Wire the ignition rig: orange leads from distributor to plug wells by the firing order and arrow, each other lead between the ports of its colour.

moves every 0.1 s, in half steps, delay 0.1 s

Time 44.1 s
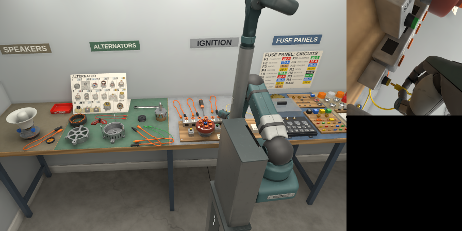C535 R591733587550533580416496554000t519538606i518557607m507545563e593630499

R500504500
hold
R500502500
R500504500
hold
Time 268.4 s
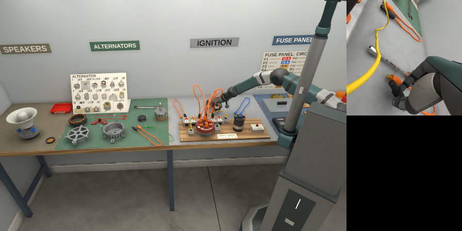C535 R579747620513597520416500554006t515531625i516560626m507544567e644643541

R510498516472558531500
R513500515475560534500
R516500517478560536500
R519500516484556539500
R520502514487552540500
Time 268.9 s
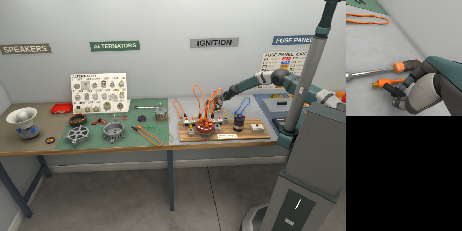C535 R581747623486599494458500591006t515531624i516560626m507544567e647644544

R522502515492550540500
R525502517495544542500t503505499m500500501
R528502516498540541500
R529504514501536543500
R531506513504532542500
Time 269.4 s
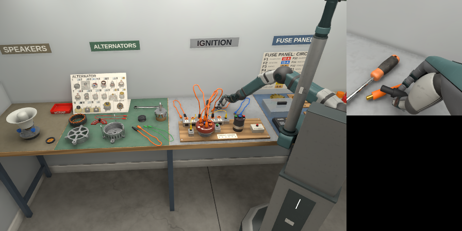C535 R585747627447585501502500600006t516531625i516560626m507544568e650642546

R531516513507528541500
R530524512508524539500
R521526508504514524500
R507518503
R502510501
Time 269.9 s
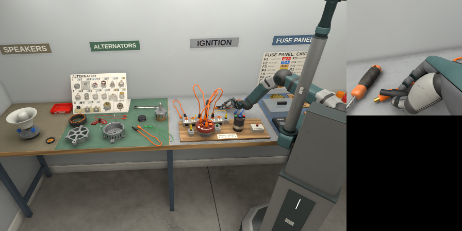C535 R591751631424562520525500597006t517531625i516560626m507544568e653649549

R502506501500500500500
Rt500507498i500495498m500500499
Ri500494498
Rt499509498i500493498m500500498
Rt500509498m500500497
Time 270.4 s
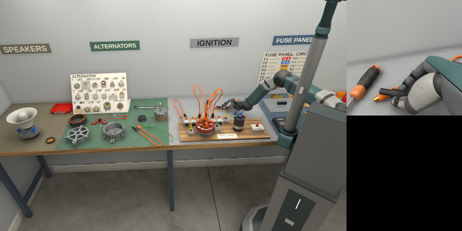C535 R591751631423561520526500597006t517531625i516559625m507544568e653650549

Ri501493498
R506504492m500500497
R512504484m500501498
R515504478
R516504477
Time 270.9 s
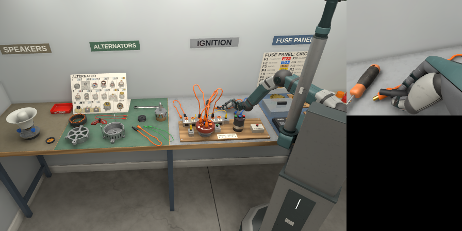C535 R593751630423561521526500597006t517531625i516559626m507545564e653649549

R511504483
hold
hold
hold
R502498496t501516495i503484494m500499501
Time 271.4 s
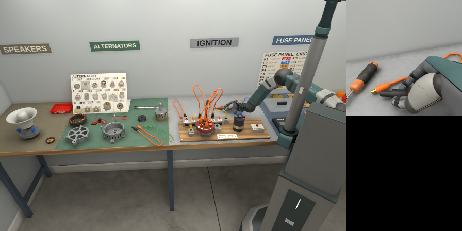C535 R595752627423561521526500597006t516532625i516560626m507545563e653647549

R502480496502498496500t502527489i505473488
R500456496503496493500t503530487i505471486
R501444489511486481500t502522492i503478491m500501499
R500444482523476467500t502515495i502484494m500501498
R499446479528472460500
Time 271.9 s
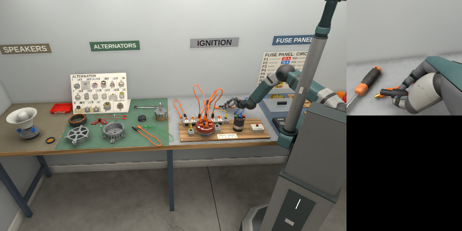C535 R595744625427566520521494598004t515533624i516559625m507544564e654639547

R500450478528472460500
R499452475528472460500
R499452475528472460500
R499454475528472460500
R495456473528472460500
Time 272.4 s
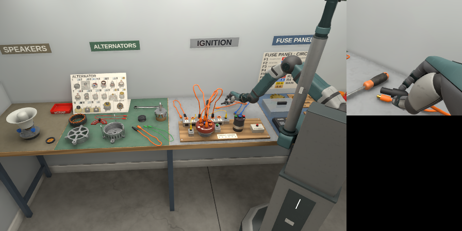C535 R596731619450583523486466593005t516532624i516560625m507545562e656624541

R493460472530470461500
R492466470530470461500
R490470466529470463500
R486474464529470463500
R485478462531470464500
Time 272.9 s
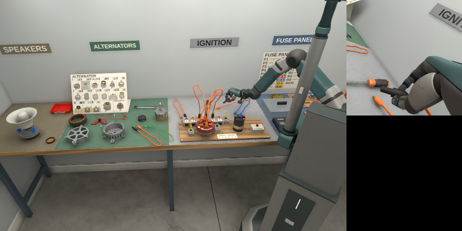C535 R596721612474589538448454572005t517532624i516559625m507545562e656614534

R486482460531470464500
R484484459531470464500t499515495
R484484459533470465500
R484484459533470465500
R483488456533470465500
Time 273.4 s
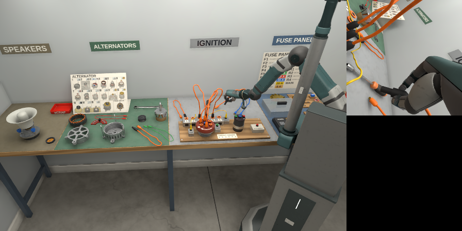C535 R593715602489580559416461538005t517532624i516559625m507545562e655608527

R473498449530470470500
R463512442525472476500
R456528443516478485500
R452540448506484496500
R457544464500490500500
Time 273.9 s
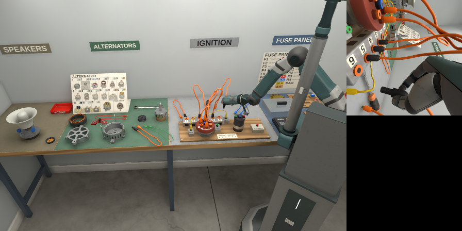C535 R585716589489566575403478506005t517532624i516559625m507545562e649608522

R470542479500494500500
R483526489
hold
R499500497500500500500
hold
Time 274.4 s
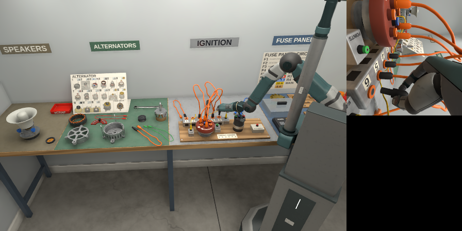C535 R578725584485565574403478500005t516532624i516559625m507545562e643614522

hold
hold
R500498500
hold
hold
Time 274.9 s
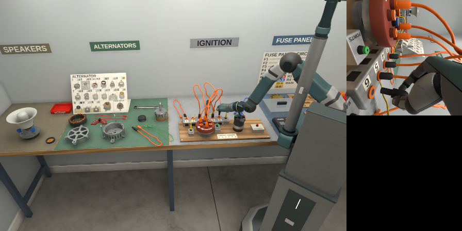C535 R578725583485565574403478500005t516532624i516559625m507545562e643614522

hold
hold
hold
hold
hold
